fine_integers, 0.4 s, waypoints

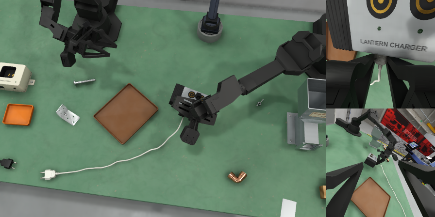R 304 -296 257, 17 96 -23, 82 -1 57, 66. L 398 -41 64, -15 -38 -91, 11 91 -39, 16. Camera 773 -14 1055, -36 -10 -93, -19 98 -3
30387,-29594,25670,-11475,-18221,-15797,6600,39764,-4128,6406,-2065,-29489,5956,1610

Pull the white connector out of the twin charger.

31677,-26968,23377,-9481,-22528,-16203,6600,39080,-7106,7411,4185,-28128,7446,609
